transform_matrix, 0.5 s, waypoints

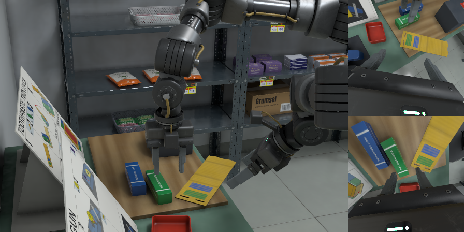R 574 -231 95, 0 1 -100, -98 20 0, 51. L 435 -120 123, 47 -48 -74, -71 -70 0, 104. Base. Camera 919 712 699, -32 -85 -42, -94 35 2
right matrix: -0.205 -0.979 -0.003 0.574 -0.979 0.205 0.007 -0.231 -0.007 0.004 -1.000 0.095; gripper: 0.051
left matrix: 0.524 -0.712 0.468 0.435 -0.527 -0.702 -0.478 -0.120 0.669 0.004 -0.743 0.123; gripper: 0.104
base: 0.000 0.000 0.000

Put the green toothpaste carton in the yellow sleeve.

right matrix: -0.038 -0.999 0.000 0.591 -0.999 0.038 0.002 -0.239 -0.002 0.000 -1.000 0.096
